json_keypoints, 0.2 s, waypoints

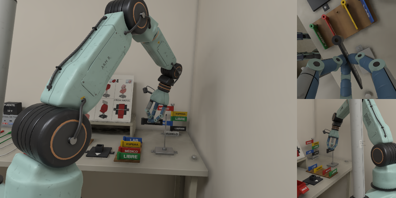R 480 83 172, -14 28 -95, 87 -41 -26, 0, tips 0 -7 145, 9 6 147, -5 2 145. Base. Camera -239 -379 407, 82 55 -16, 56 -83 4
{"arm": {"points": [497.5, 48.9, 285.8, 471.4, 86.8, 174.5, 488.9, 78.5, 169.4], "thumb": [0.0, -6.6, 145.2], "index": [8.6, 5.8, 146.7], "middle": [-5.5, 1.7, 145.2]}, "base": [0.0, 0.0, 0.000]}

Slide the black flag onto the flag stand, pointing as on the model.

{"arm": {"points": [520.5, 9.0, 319.8, 484.2, 52.0, 211.5, 523.1, 34.2, 200.4], "thumb": [0.0, 13.9, 131.3], "index": [-20.3, -11.4, 123.7], "middle": [20.4, -11.4, 122.6]}, "base": [-0.1, 0.1, 0.000]}
